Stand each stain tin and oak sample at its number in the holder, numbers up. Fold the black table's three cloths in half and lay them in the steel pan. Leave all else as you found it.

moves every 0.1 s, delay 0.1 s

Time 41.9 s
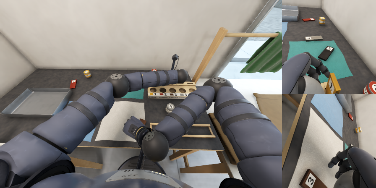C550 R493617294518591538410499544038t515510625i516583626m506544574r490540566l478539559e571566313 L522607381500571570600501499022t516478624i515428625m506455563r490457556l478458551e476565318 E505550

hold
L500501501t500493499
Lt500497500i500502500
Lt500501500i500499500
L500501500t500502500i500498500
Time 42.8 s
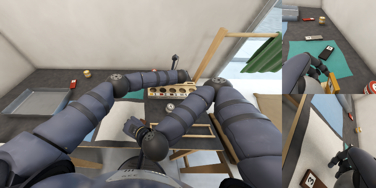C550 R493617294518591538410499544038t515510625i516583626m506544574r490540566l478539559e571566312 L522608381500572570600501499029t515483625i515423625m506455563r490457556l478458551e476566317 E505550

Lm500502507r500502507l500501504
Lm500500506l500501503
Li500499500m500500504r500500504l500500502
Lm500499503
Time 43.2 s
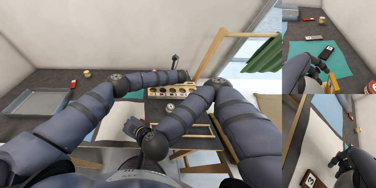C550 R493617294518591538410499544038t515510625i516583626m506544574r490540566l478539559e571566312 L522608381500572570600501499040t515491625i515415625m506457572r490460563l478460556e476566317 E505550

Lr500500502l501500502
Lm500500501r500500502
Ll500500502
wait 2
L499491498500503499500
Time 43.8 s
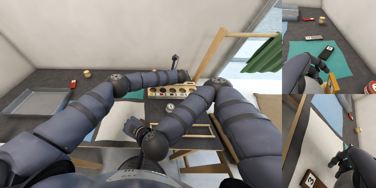C550 R493617294518591538410499544038t515510625i516583626m506544574r490540566l478539559e571566312 L522608381500572570600501499041t516492625i515415625m506457574r490460566l478460559e476566317 E505550

L498481497500507499500
L493475498500510500500l501501501
L486475499500511500500e468483513
L473482501500512500500e452485513
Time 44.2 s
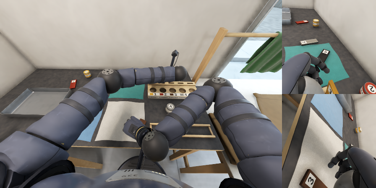C550 R493617294518591538410499544038t515510625i516583626m506544574r490540566l478539559e571566313 L520598380510571569599500486041t516492625i515415625m506457574r490460566l479461560e465560322 E505550

L461490504500512500500e443490511
L454495506500512500500
L451497507500512500500
L451497507500512500500e436493495
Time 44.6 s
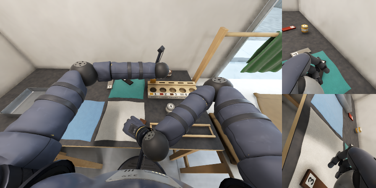C550 R493617294518591538410499544038t515510625i516583626m506544574r490540566l478539559e571565312 L501594382522571567595500468041t516492625i515415625m506457574r490460566l479461560e438556325 E505550

L452497506499511500500e439493490
L453498505498508501500e446494487
L453501504497503501500e453497485
L453503503497499501500e461497485
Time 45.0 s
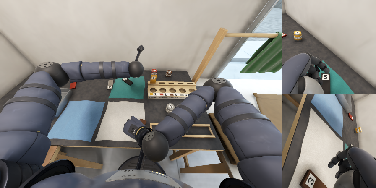C550 R493617294518591538410499544038t515510625i516583626m506544574r490540566l478539559e571566312 L480595385529573562590500457041t516492625i515415625m506457574r490460566l479461560e414555320 E505550

L454504503496496501500e469499486
L454505502495494501500e472498486
L454505502495494501500e473497485
L454505502495494501500e474498484
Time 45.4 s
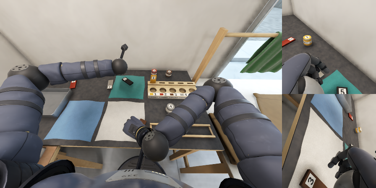C550 R493617294518591538410499544038t515510625i516583626m506544574r490540566l478539559e571566313 L460596386524577559593499463041t516492625i515415625m506457574r490460566l479461560e401553314 E505550

L453505502495494501500e478499485
L454506502495494501500e478499484
L454506502495494501500e481500485
L454505503495494501500e481499484
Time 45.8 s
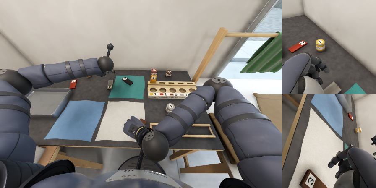C550 R493617294518591538410499544038t515510625i516583626m506544574r490540566l478539559e571566312 L439599387518582554596498472041t516492625i515415625m506457574r490460566l479461560e391553306 E505550

L453505502495494501500e483498485
L453505502495494501500
L454504502495494501500
L454504502495494501500
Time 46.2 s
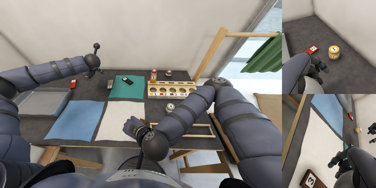C550 R493617294518591538410499544038t515510625i516583626m506544574r490540566l478539559e571566313 L418601388512586549598497481041t516492625i515415625m506457574r490460566l479461560e384553300 E505550

L454505502495494501500
L454505503496494501500e492498491
L453505502496494501500e493497492
L454505502495494502500e495498494
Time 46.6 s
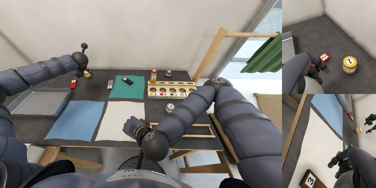C550 R493617294518591538410499544038t515510625i516583626m506544574r490540566l478539559e571566312 L398604389507589544599497490041t516492625i515415625m506457574r490460566l479461560e380553295 E505550

L454506502495494502500
L457508505495492501500
L460512506495490500500
L466517508496488500500
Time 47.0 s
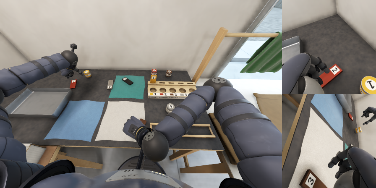C550 R493617294518591538410499544038t515510625i516583626m506544574r490540566l478539559e571566313 L378608390501593537600498502041t516492625i515415625m506457574r490460566l479461560e380554296 E505550

L470520511496486501500
L475521511496485501500
L478519510496486500500
L482515508497489500500
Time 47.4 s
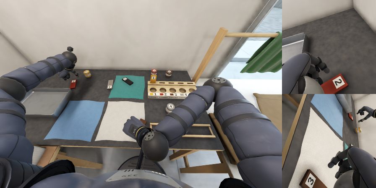C550 R493617294518591538410499544038t515510625i516583626m506544574r490540566l478539559e571566312 L366617394494595530597499523041t516492625i515415625m506457574r490460566l479461560e391558306 E505550

L487510506498492501500
L493505503499496501500
hold
hold
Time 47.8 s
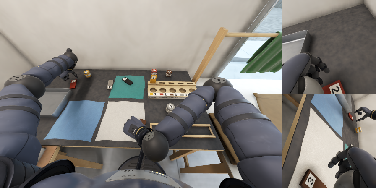C550 R493617294518591538410499544038t515510625i516583626m506544574r490540566l478539559e571566312 L362620396492596528595499530041t516492625i515415625m506457574r490460566l479461560e397561311 E505550

hold
R500502500
R501506499
R501510499
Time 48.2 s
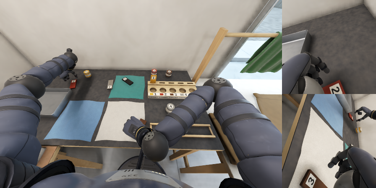C550 R493618294518591538410500544038t515510625i516583626m506544574r490540566l478539559e571567312 L362620396492596528595500530041t516492625i515415625m506457574r490460566l479461560e397561311 E505550

R501512499
R501513499
R501513499
R501513499
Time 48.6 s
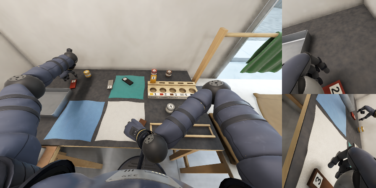C550 R493624293518591538410499544038t515510625i516583626m506544574r490540566l478539559e572570312 L362620396492596528595500530041t516492625i515415625m506457574r490460566l479461560e397561311 E505550

R501513499
R500510499
R500507499
hold
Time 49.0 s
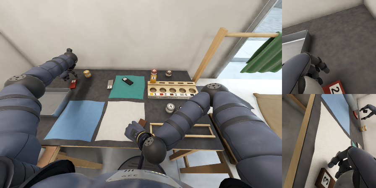C550 R493629293518591538410499544038t515510625i516583626m506544574r490540566l478539559e572572311 L362620396492596528595500530041t516492625i515415625m506457574r490460566l479461560e397561311 E505550

R500501500
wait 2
Rt500502500i500496500
Rt500503500
Ri500495500
Rt500503500i499495500
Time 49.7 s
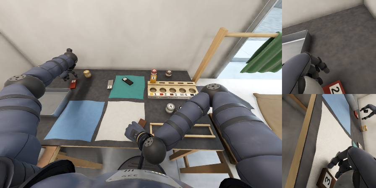C550 R493629293518591538410500544036t515511625i516580626m506544574r490540566l478539559e572572311 L362620396492596528595500530041t516492625i515415625m506457574r490460566l479461560e397561311 E505550

Rt500503500i499495500
Rt500503500i500495500
Rt500504500i500494500
Rt500504500i500494500
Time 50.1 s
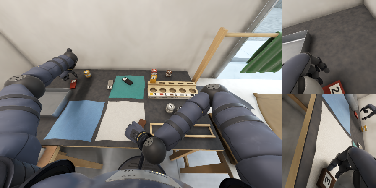C550 R493629293518591538410500544030t515514625i515574626m506543574r490540566l478539559e572572311 L362620396492596528595500530041t516492625i515415625m506457574r490460566l479461560e397561311 E505550

Rt500505500i500494500
Rt500505500i500494500
Rt500501500i500498500
Rt501509499i501491498m500500499r500500499
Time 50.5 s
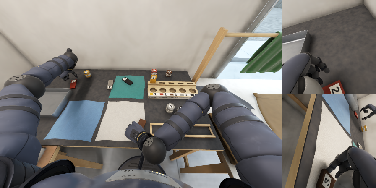C550 R493629293518591538410499544024t515517625i515569626m506543574r490540566l478539559e572572311 L362620396492596528595500530041t516492625i515415625m506457574r490460566l479461560e397561311 E505550

Rt501516497i502484496m500500497r500500497l501500497
Rt502521495i503480494
Rm500500497r500500497
R500499500m500500497r500500497l501501498
Rm500500497r500500497l501501498
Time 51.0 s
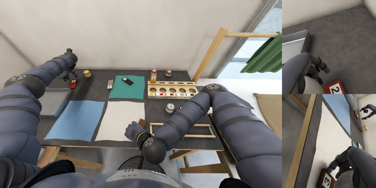C550 R493629293518591538410499544022t515519624i516568626m506544570r490540562l479539556e572572311 L362620396492596528595500530041t516492625i515415625m506457574r490460566l479461560e397561311 E505550

Rm500500497r500500497l500500498
Rm500500497r500500497l500500498
hold
Rt501519496m500500497r500501497l500501498
hold
R500497500
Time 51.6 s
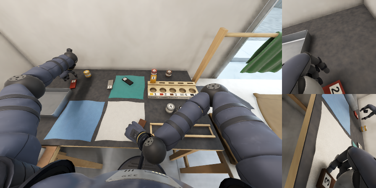C550 R493629293518591538410499544022t515519624i516568626m506544565r490540558l479540553e572572311 L362620396492596528595500530041t516492625i515415625m506457574r490460566l479461560e397561311 E505550

R501492501m500501498r500501499l500501499
R501487502
R501483503
R502481503r499501499
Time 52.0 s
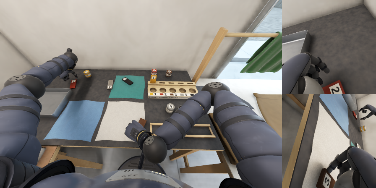C550 R494624294518591538410499544023t515519624i516568626m506545563r490541557l478542552e572568312 L362620396492596528595500530041t516492625i515415625m506457574r490460566l479461560e397561311 E505550

R502481503e502490500
R501485502
R501490501
hold
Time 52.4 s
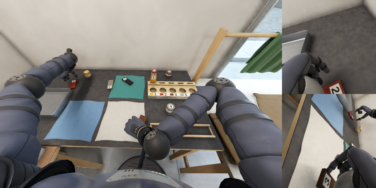C550 R494617295518591538410499544023t515519624i516568626m506545563r490542556l478542551e574565312 L362620396492596528595500530041t516492625i515415625m506457574r490460566l479461560e397561311 E505550

hold
hold
R502496508498503500500
R504492517497505501500
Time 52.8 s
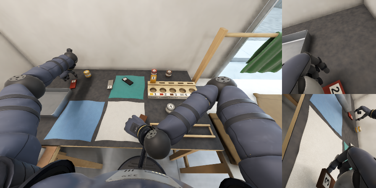C550 R494617295518591538410500544023t515519624i516568626m506545563r490542556l478542551e575564312 L362620396492596528595500530041t516492625i515415625m506457574r490460566l479461560e397561311 E505550

R506489525496507503500
R507486530495509504500 L501500500
R508484535494511505500
R508483539493512505500
